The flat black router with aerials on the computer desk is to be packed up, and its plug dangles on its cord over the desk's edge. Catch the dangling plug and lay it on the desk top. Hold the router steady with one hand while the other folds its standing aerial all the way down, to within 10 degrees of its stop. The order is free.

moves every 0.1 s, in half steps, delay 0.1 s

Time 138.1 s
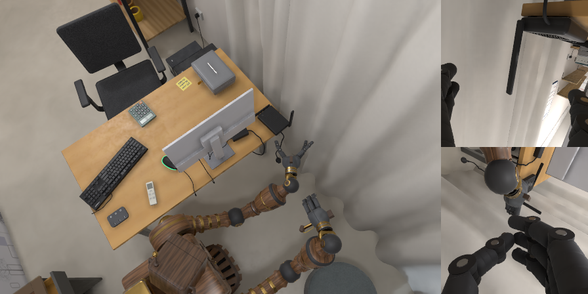C568 R562856326483551584444425535000t500491645i523502646m500506647r477502646e538903254 L550893409508510599401509507126t500576645i523426647m500426647r477397629e475926320

R500538500e500538500 L500538500e500538500
R500536500e500536500 L497536499e500538500
R500536500e500538500 L497536499e500538500
R499536498e500538500 L500538500e500538500
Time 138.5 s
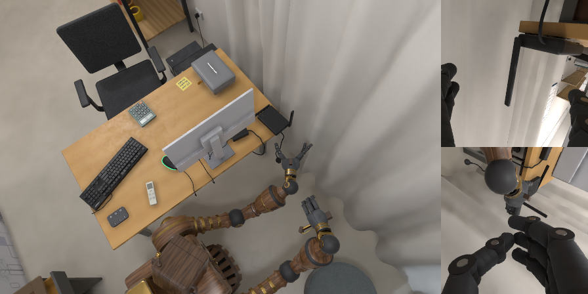C568 R563865327483551584444425535000t500491645i523502646m500506647r477502646e538911254 L550902409508510599401509507126t500576645i523426647m500426647r477397629e475935320

R499536498e500538500 L500536500e501536502
R499534498e500536500 L499532498e501536502
R498534501e500534500 L500534500e503536501
R499528503e501528502 L499528503e502534503
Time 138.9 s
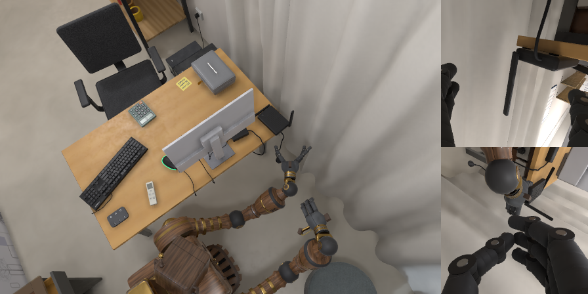C568 R563874326483551584444425535000t500491645i523502646m500506647r477502646e538920253 L550910408508510599401509507126t500576645i523426647m500426647r477397629e475943320

R498516501 L497516502e502522503
Le501508502
R499500498 L499498498
hold
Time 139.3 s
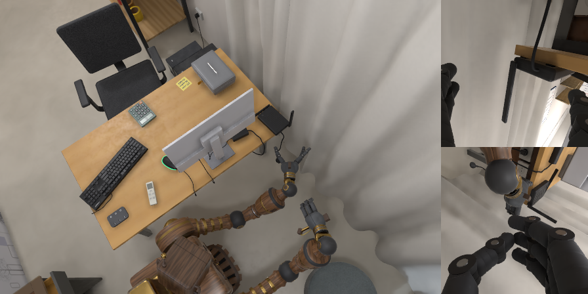C568 R562876326483551584444425535000t500491645i523502646m500506647r477502646e538922254 L550913409508510599401509507126t500576645i523426647m500426647r477397629e476946320

L502502499
R499500498
hold
L506498510
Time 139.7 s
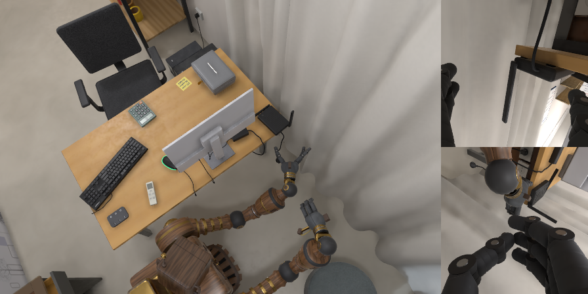C568 R563877326483551584444425535000t500491645i523502646m500506647r477502646e539922254 L550913409508510599401509507126t500576645i523426647m500426647r477397629e476946320

L515496526502500499500
L525496539503500498500
L530496547502500496500
L527494554502498496500
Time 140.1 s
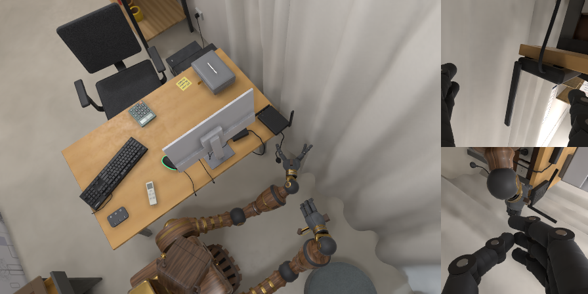C568 R563877326483551584444425535000t500491645i523502646m500506647r477502646e539922254 L555913415508508599401510507126t500576645i523426647m500426647r477397629e477938327

L517494557502498496500
L504496546
L495498531500500500500
L490500519500498500500
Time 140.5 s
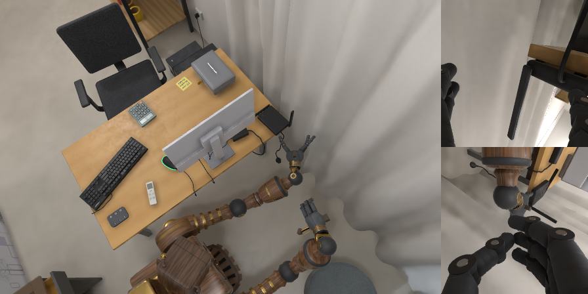C568 R563877326483551584444425535000t500491645i523502646m500506647r477502646e539922254 L557912426506506600401512505126t500576645i523426647m500426647r477397629e477927334

L487498514
L485500511500498500500
L481500511500496500500
L477500511500494500500
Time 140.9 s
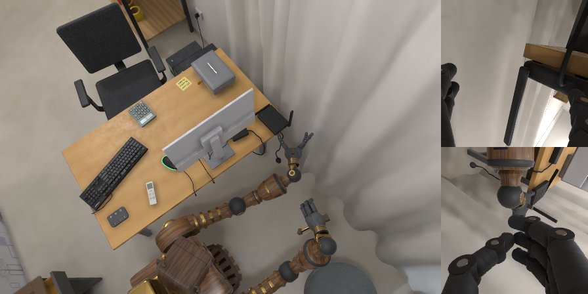C568 R563877326483551584444425535000t500491645i523502646m500506647r477502646e539922254 L554912429504506600401512503126t500575645i523426647m500426647r477397629e476928335

L475500512500492500500
L473500513500492500500
L471498514500492500500
L470498515500490500500
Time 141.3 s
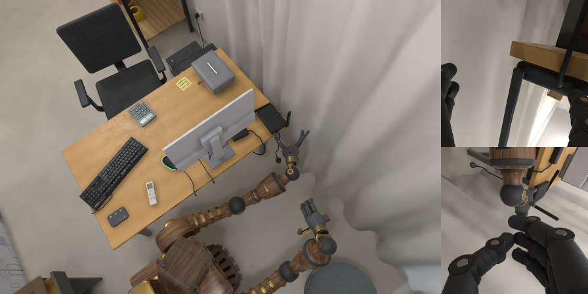C568 R563877326483551584444425535000t500491645i523502646m500506647r477502646e539922254 L549912432498506600401512497126t500575645i523426647m500426647r477397629e475930337

L469498518500490500500t500501499
L472498519500492500500
R502500499 L475500517500492500500
L477498516500492500500t500501500
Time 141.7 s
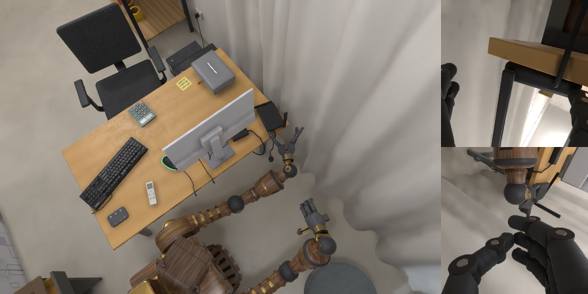C568 R563877326483551584444425535000t500491645i523502646m500506647r477502646e539922254 L542912436490506599401512490126t500575645i523426647m500426647r477397629e474930339

L476498519500492500500
L477500520500494500500
L481498518500496500500
L482498517500498500500t500502499
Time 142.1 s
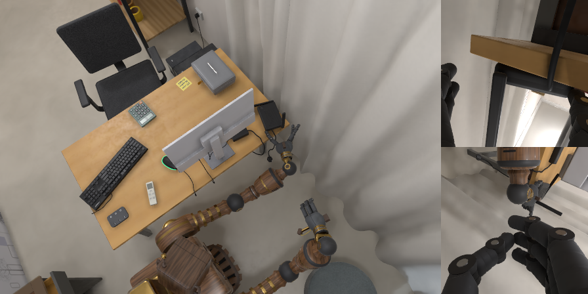C568 R563877326483551584444425535000t500491645i523502646m500506647r477502646e539922254 L538912438484507599402512484126t500575645i523426647m500426647r477397629e474928341

L486500513
L495500503500500500500
L500498493500500500500
L492494482501498502500t500499500
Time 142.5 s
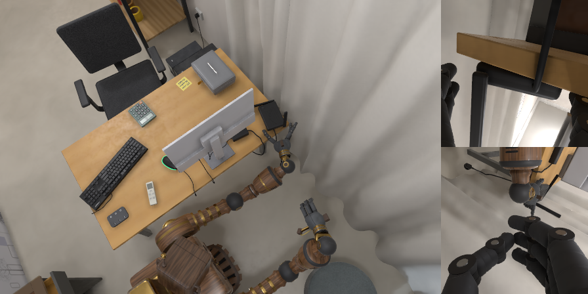C568 R562877327483551584444425535000t500491645i523502646m500506647r477502646e538922254 L536912440483507598402512482126t500577644i523426647m500426647r477397629e473929341

L476496479500494500500
L469496483500494500500
L468494489500494500500
L476496495
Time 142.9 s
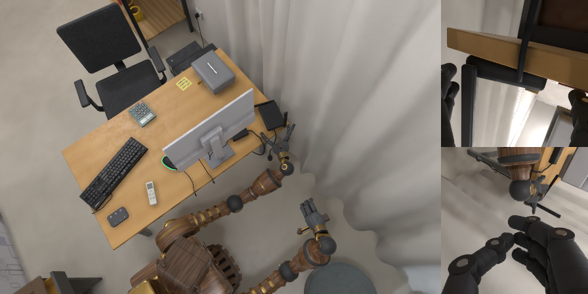C568 R562877327483551584444425535000t500491645i523502646m500506647r477502646e538922254 L531911436479507598403512479126t500576644i523426647m500426647r477397629e472937339

L490498499
hold
hold
Lm500502501
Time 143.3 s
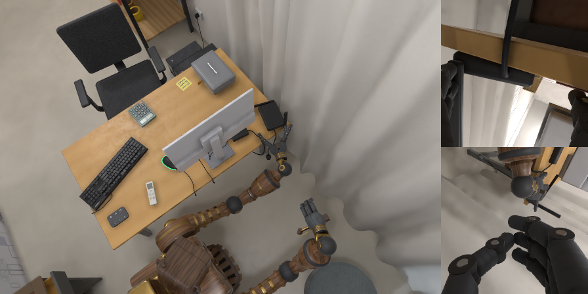C568 R562877327483551584444425535000t500491645i523502646m500506647r477502646e539922254 L529910435478507597403512478126t500576644i523426647m500425646r477397629e472938339

hold
hold
Lm500503501
hold
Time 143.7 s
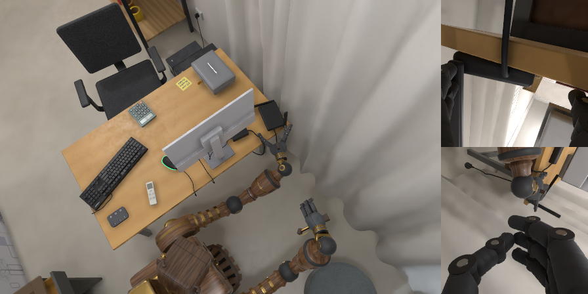C568 R562877326483551584444425535000t500491645i523502646m500506647r477502646e539922254 L529910435478507597403512478126t500576644i523426647m500425646r477397629e472938339

hold
hold
R499498498
L500500500m500499500
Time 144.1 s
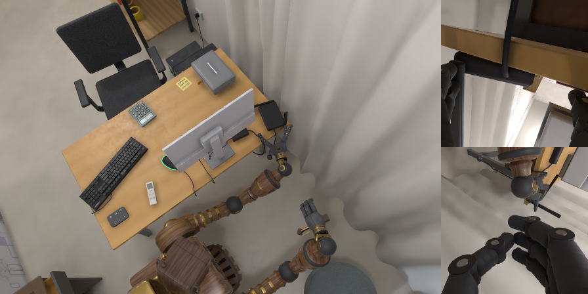C568 R562877326483551584444425535000t500491645i523502646m500506647r477502646e538922253 L529910435478507597403512478126t500576644i523426647m500427647r477397629e472938339

L498500501
R498498501
R498498501 L498498501
Lm500501500
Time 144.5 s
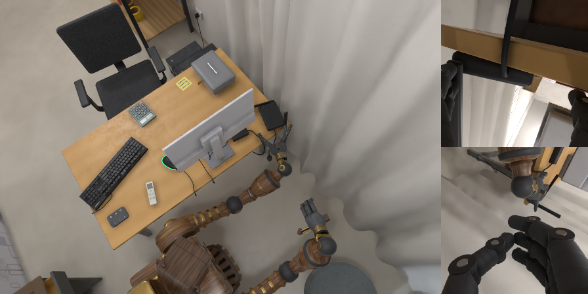C568 R562877326483551584444425535000t500491645i523502646m500506647r477502646e538922254 L528910435478507597403512478126t500575644i523426647m500425646r477397629e472938339

hold
Lm500502500
hold
Lm500502501
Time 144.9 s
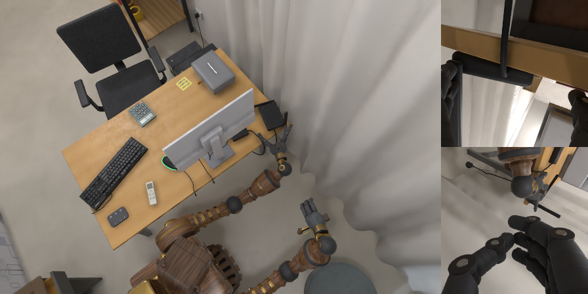C568 R563877327483551584444425535000t500491645i523502646m500506647r477502646e538922254 L529910435478507597403512478126t500575644i523426647m500425646r477397629e472938339

hold
hold
Lm500503501
hold
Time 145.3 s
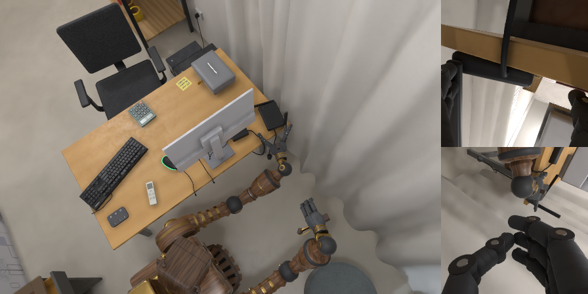C568 R563877327483551584444425535000t500491645i523502646m500506647r477502646e538922254 L529910435478507597403512478126t500575644i523426647m500425646r477397629e472938339

hold
hold
hold
Lm500503502
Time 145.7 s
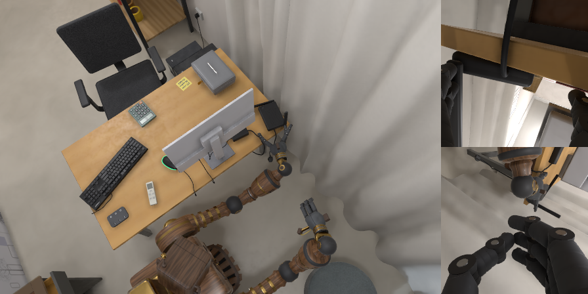C568 R563877327483551584444425535000t500491645i523502646m500506647r477502646e538922254 L529910435478507597403512478126t500575644i523426647m500426646r477397629e472938339

hold
hold
hold
hold
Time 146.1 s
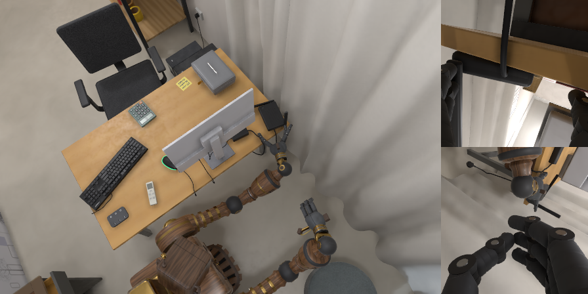C568 R563877327483551584444425535000t500491645i523502646m500506647r477502646e538922254 L529910435478507597403512478126t500575644i523426647m500425647r477397629e472938339

hold
hold
Lm500504501
hold
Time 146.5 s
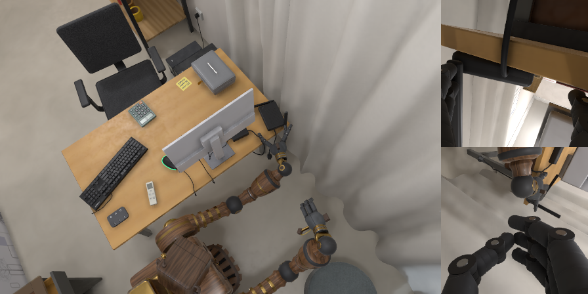C568 R563877327483551584444425535000t500491645i523502646m500506647r477502646e538922254 L529910435478507597403512478126t500575644i523426647m500426647r477397629e472938339

hold
hold
hold
hold
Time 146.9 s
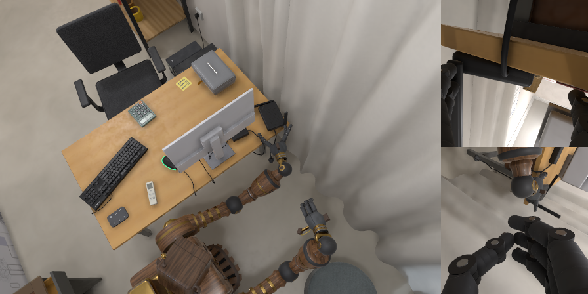C568 R563877327483551584444425535000t500491645i523502646m500506647r477502646e538922254 L529910435478507597403512478126t500575644i523426647m500426647r477397629e472938339

hold
hold
hold
hold
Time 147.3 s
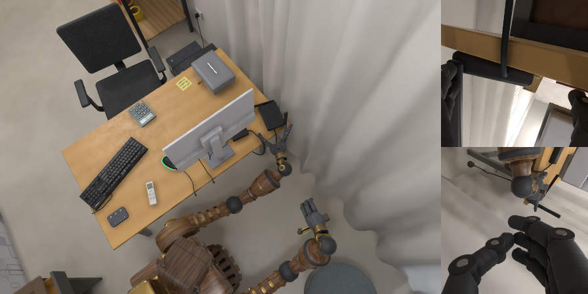C568 R563877327483551584444425535000t500491645i523502646m500506647r477502646e538922254 L529910435478507597403512478126t500575644i523426647m500426647r477397629e472938339

hold
hold
hold
hold
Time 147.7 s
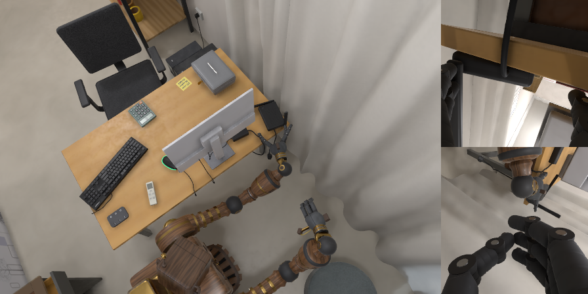C568 R563877327483551584444425535000t500491645i523502646m500506647r477502646e538922254 L529910435478507597403512478126t500575644i523426647m500426647r477397629e472938339

hold
hold
hold
hold
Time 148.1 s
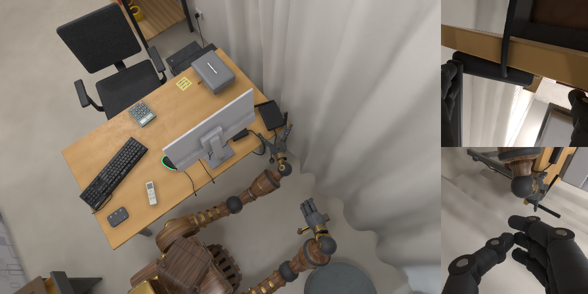C568 R563877327483551584444425535000t500491645i523502646m500506647r477502646e538922254 L529910435478507597403512478126t500575644i523426647m500426647r477397629e472938339

hold
hold
hold
L499498498
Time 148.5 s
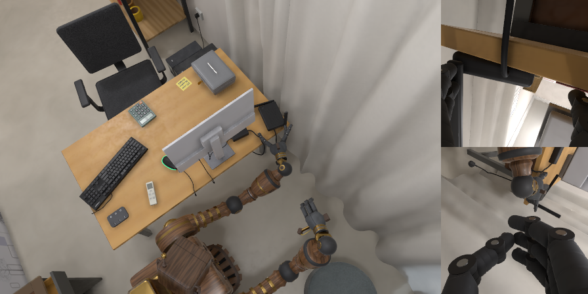C568 R562877327483551584444425534000t500491645i523502646m500506647r477502646e538922254 L528910435478507597403512478126t500575644i523426647m500425646r477397629e472938339

R499500498500500500500
R501500497
hold
hold
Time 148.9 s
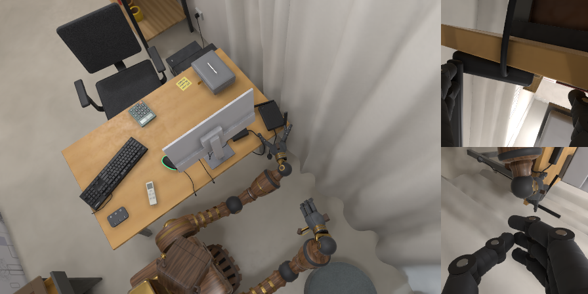C568 R563877326483551584444425535000t500491645i523502646m500506647r477502646e539922254 L529910435478507597403512478126t500575644i523426647m500427647r477397629e472938339

hold
hold
L498500501m500502501
R497498502 L497500502
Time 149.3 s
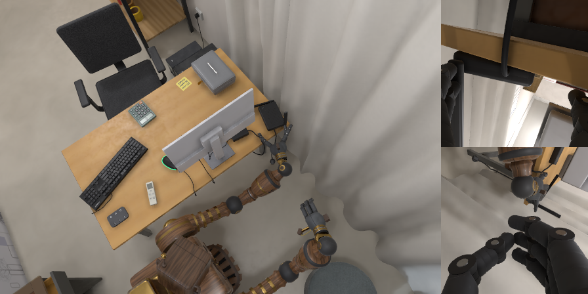C568 R563877326483551584444425535000t500491645i523502646m500506647r477502646e539922254 L529910435478507597403512478126t500575644i523426647m500427647r477397629e472938339

R498498501
Lm500501500
hold
hold
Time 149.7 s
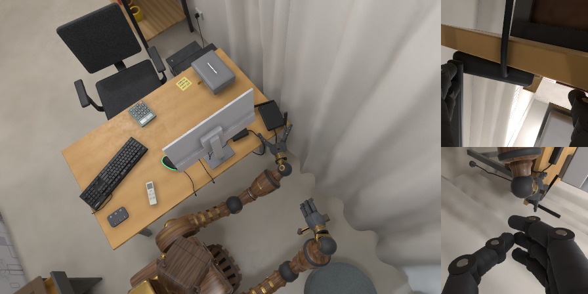C568 R563877326483551584444425534000t500491645i523502646m500506647r477502646e539922254 L529910435478507597403512478126t500575644i523426647m500427647r477397629e472938339

hold
L500498500m500501501
hold
hold
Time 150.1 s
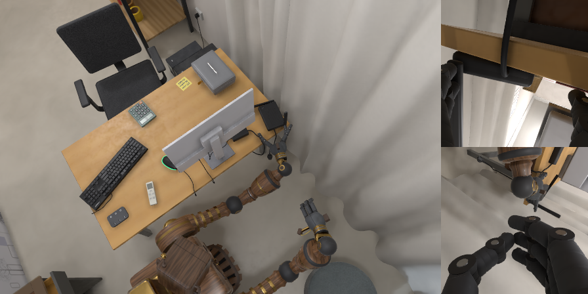C568 R563877326483551584444425534000t500491645i523502646m500506647r477502646e539922254 L529910435478507597403512478126t500575644i523426647m500426647r477397629e472938339

hold
hold
hold
R499498498 L497498499
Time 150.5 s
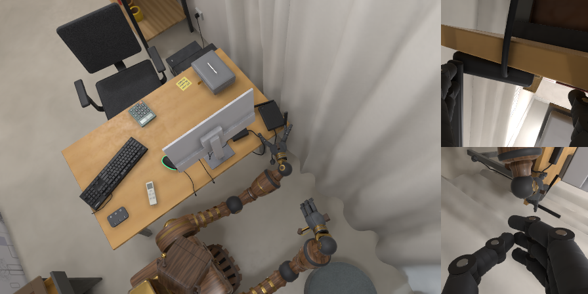C568 R562877326483551584444425535000t500491645i523502646m500506647r477502646e538922253 L529910435478507597403512478126t500575644i523426647m500427647r477397629e472938339

Lm500500499
Lm500499499
R499498503
L502502499502500499500m500499500
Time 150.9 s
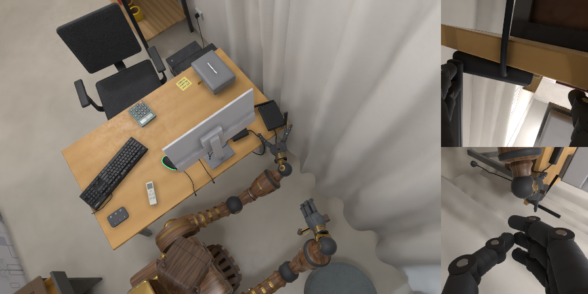C568 R563877326483551584444425535000t500491645i523502646m500506647r477502646e538922254 L529910435478507597403512478126t500575644i523426647m500427647r477397629e472938339

L510504494502502496500
L520506495502506496500
L527502507
L524502518500504500500
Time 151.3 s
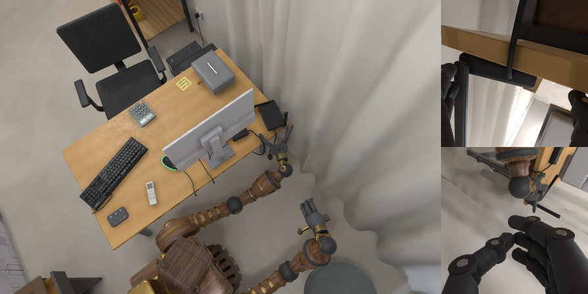C568 R563877326483551584444425534000t500491645i523502646m500506647r477502646e539922254 L532912435481506598403514480126t500575644i523426647m500426647r477397629e473935339

L515502526500504500500
L503504533
L492502535
L488502530
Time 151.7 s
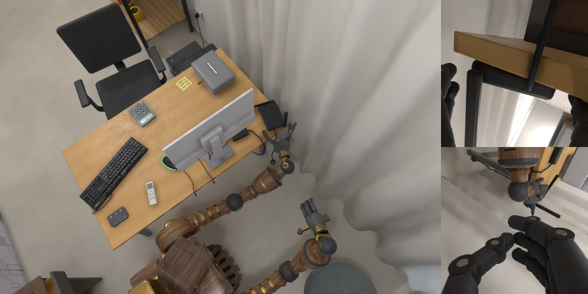C568 R563877326483551584444425534000t500491645i523502646m500506647r477502646e539922254 L534912441482505598403514481126t500575644i523426647m500426647r477397629e472930343

L486500524
L486498515500498500500
L486498504500494500500
L484498496500494500500
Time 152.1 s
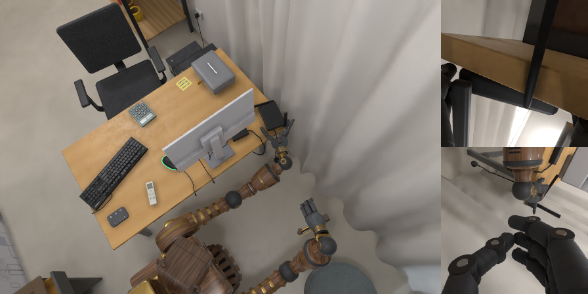C568 R563877326483551584444425534000t500491645i523502646m500506647r477502646e539922254 L532912445482505598403514481126t500575644i523425646m500423645r477397629e471929345

L481498490500494500500m500505502
L479498487500494500500i500502501
L479498484499494503500m500506502
L480498486i500503501m500506502
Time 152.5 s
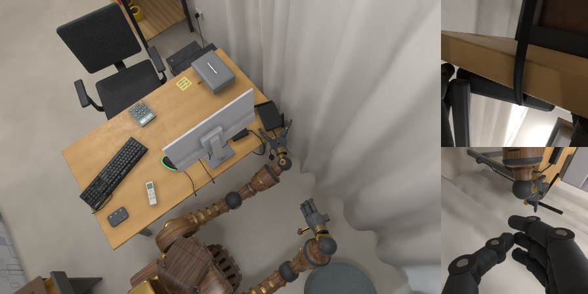C568 R563877326483551584444425534000t500491645i523502646m500506647r477502646e539922254 L529912443478506597404514478126t500575644i523424646m500423645r477397629e471934343

L481498488500496500500i500504502m500507503
L483498491500494500500i500504502
L487498494i500504502
Li500505502m500506503
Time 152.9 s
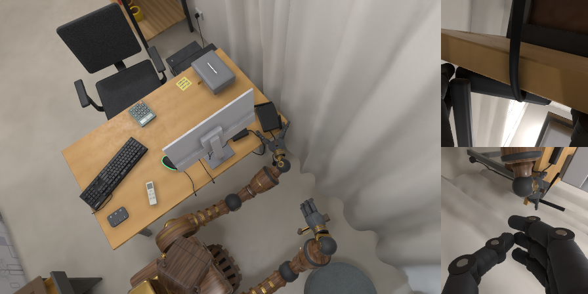C568 R563877326483551584444425534000t500491645i523502646m500506647r477502646e539922254 L526912440475506597404513475126t500575644i523425646m500425646r477397629e470937342

L495500499
hold
hold
hold
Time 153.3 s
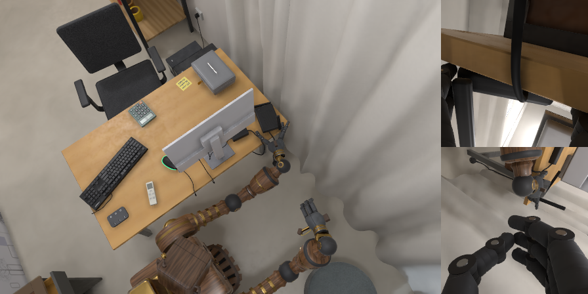C568 R563877326483551584444425534000t500491645i523502646m500506647r477502646e539922254 L525912440475506597404513475126t500575644i523426647m500426647r477397629e470938342

Lt500500501m500506502
hold
hold
hold
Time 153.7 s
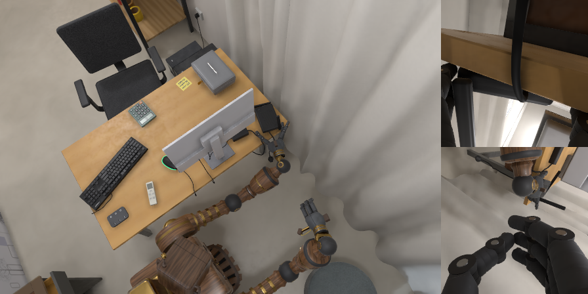C568 R563877326483551584444425534000t500491645i523502646m500506647r477502646e539922254 L525912440475505597404513475126t500576645i523427647m500427647r477397629e470938342

hold
Li500502500m500504501
hold
hold
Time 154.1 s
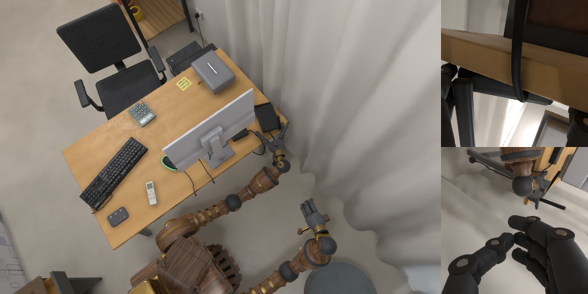C568 R563877326483551584444425534000t500491645i523502646m500506647r477502646e539922254 L525912440475506597404513475126t500575645i523427647m500427647r477397629e470938342

hold
Li500500501m500503502
hold
Lm500503502
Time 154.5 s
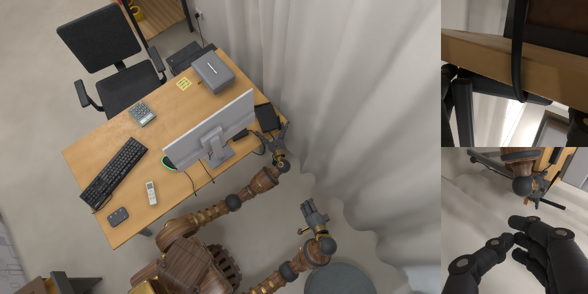C568 R563877326483551584444425534000t500491645i523502646m500506647r477502646e539922254 L525912440475506597404513475126t500576645i523426646m500426646r477397629e470938342

hold
hold
hold
hold
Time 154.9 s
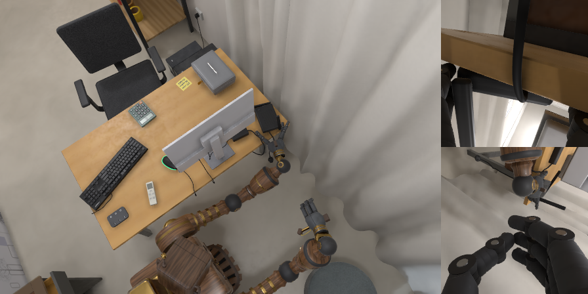C568 R563877326483551584444425534000t500491645i523502646m500506647r477502646e539922254 L525912440475506597404513475126t500576645i523425647m500425647r477397629e470938342

Lm500505502
hold
Li500503501
hold
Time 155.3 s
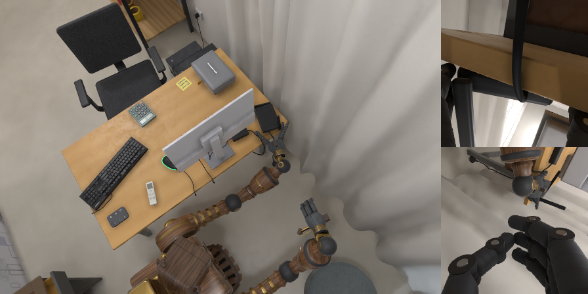C568 R563877326483551584444425534000t500491645i523502646m500506647r477502646e539922254 L525912440475506597404513475126t500576645i523425647m500425647r477397629e470938342

Li500503500m500506501
hold
hold
hold
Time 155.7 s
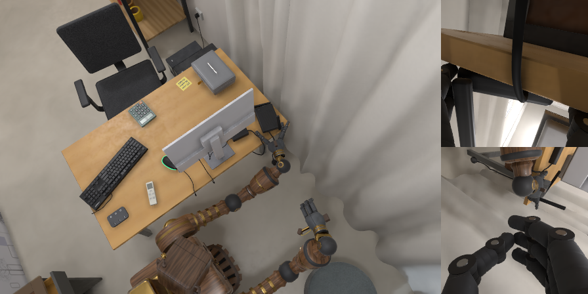C568 R563877326483551584444425534000t500491645i523502646m500506647r477502646e539922254 L525912440475506597404513475126t500576645i523427646m500428646r477397629e470938342

Lm500503502
Li500500501
Lm500503502
hold
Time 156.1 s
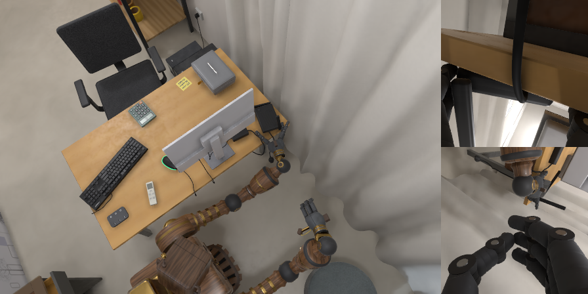C568 R563877326483551584444425534000t500491645i523502646m500506647r477502646e539922254 L525912440475506597404513475126t500576645i523426646m500426646r477397629e470937342

Lm500504502
hold
hold
hold
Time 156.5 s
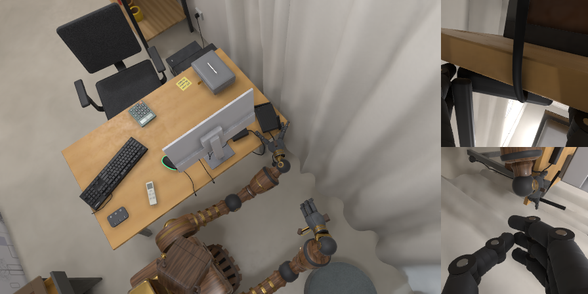C568 R563877326483551584444425534000t500491645i523502646m500506647r477502646e539922254 L525912440475506597404513475126t500576645i523426646m500425647r477397629e470938342

hold
hold
hold
Li500502501m500505502
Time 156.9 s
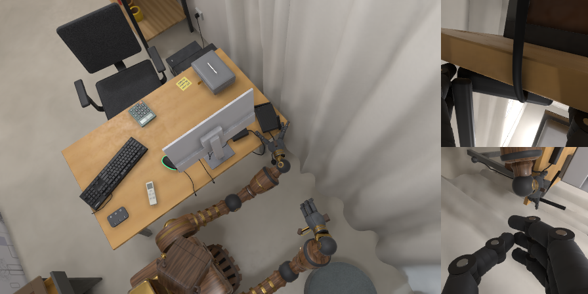C568 R563877326483551584444425534000t500491645i523502646m500506647r477502646e539922254 L525912440475506597404513475126t500576645i523426647m500425647r477397629e470938342

hold
hold
hold
Li500503501
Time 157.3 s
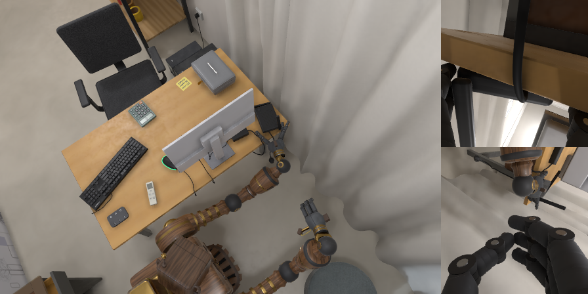C568 R563877326483551584444425534000t500491645i523502646m500506647r477502646e539922254 L525912440475506597404513475126t500576645i523425647m500426647r477397629e470938342

hold
hold
hold
hold
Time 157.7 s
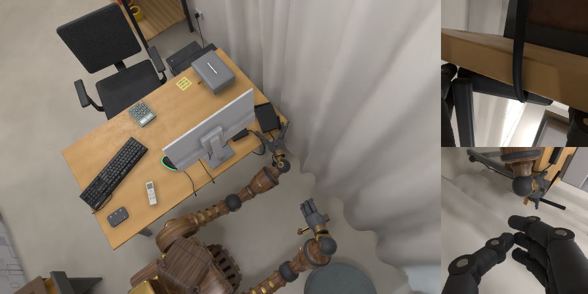C568 R563877326483551584444425534000t500491645i523502646m500506647r477502646e539922254 L525912440475506597404513475126t500576645i523426647m500426647r477397629e470938342

hold
Lm500505501
hold
Li500501500
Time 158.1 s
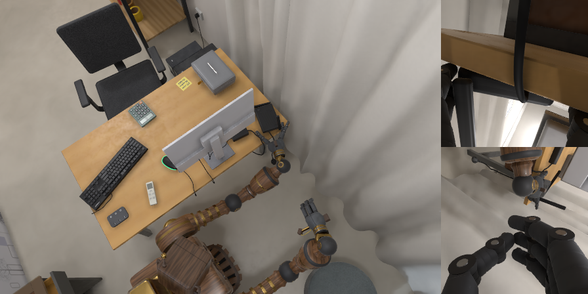C568 R563877327483551584444425534000t500491645i523502646m500506647r477502646e539922254 L525912440475506597404513475126t500576645i523427647m500427647r477397629e470938342

L496498500
R500500500
R499500498
Lm500503502
